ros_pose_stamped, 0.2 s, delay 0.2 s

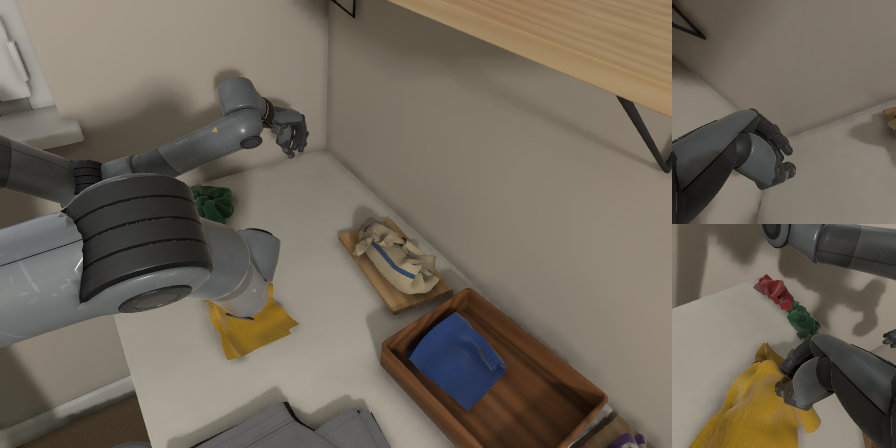R 471 87 61, 0 4 -100, -10 99 4, 0, tips 17 42 121, 24 57 124, 6 58 124, -13 54 121. L 690 370 179, 17 11 -98, -83 -52 -20, 10, tips 17 -34 123, 25 -60 124, 6 -60 125, -14 -61 121. Camera 405 -538 740, 31 70 -64, 92 -38 3
right_pose: {position: {x: 0.4709, y: 0.0872, z: 0.0613}, orientation: {x: -0.050, y: 0.999, z: 0.020, w: 0.003}}
right_gripper: {position: 0.0000}
right_thumb: {thumb_x: 0.0172, thumb_y: 0.0419, thumb_z: 0.1213}
right_index: {index_x: 0.0244, index_y: 0.0570, index_z: 0.1238}
right_middle: {middle_x: 0.0056, middle_y: 0.0576, middle_z: 0.1240}
right_ring: {ring_x: -0.0131, ring_y: 0.0535, ring_z: 0.1213}
left_pose: {position: {x: 0.6902, y: 0.3702, z: 0.1791}, orientation: {x: -0.869, y: 0.484, z: -0.048, w: 0.089}}
left_gripper: {position: 0.0099}
left_thumb: {thumb_x: 0.0171, thumb_y: -0.0338, thumb_z: 0.1234}
left_index: {index_x: 0.0247, index_y: -0.0604, index_z: 0.1244}
left_middle: {middle_x: 0.0056, middle_y: -0.0601, middle_z: 0.1248}
left_ring: {ring_x: -0.0138, ring_y: -0.0607, ring_z: 0.1210}

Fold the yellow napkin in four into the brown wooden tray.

right_pose: {position: {x: 0.4723, y: 0.0876, z: 0.1062}, orientation: {x: -0.050, y: 0.999, z: 0.019, w: 0.002}}
right_gripper: {position: 0.0006}
right_thumb: {thumb_x: 0.0185, thumb_y: 0.0545, thumb_z: 0.1161}
right_index: {index_x: 0.0235, index_y: 0.0476, index_z: 0.1199}
right_middle: {middle_x: 0.0056, middle_y: 0.0529, middle_z: 0.1219}
right_ring: {ring_x: -0.0132, ring_y: 0.0533, ring_z: 0.1213}
left_pose: {position: {x: 0.6905, y: 0.3702, z: 0.1785}, orientation: {x: -0.869, y: 0.484, z: -0.047, w: 0.089}}
left_gripper: {position: 0.0102}
left_thumb: {thumb_x: 0.0172, thumb_y: -0.0335, thumb_z: 0.1234}
left_index: {index_x: 0.0244, index_y: -0.0606, index_z: 0.1242}
left_middle: {middle_x: 0.0056, middle_y: -0.0601, middle_z: 0.1245}
left_ring: {ring_x: -0.0139, ring_y: -0.0608, ring_z: 0.1210}
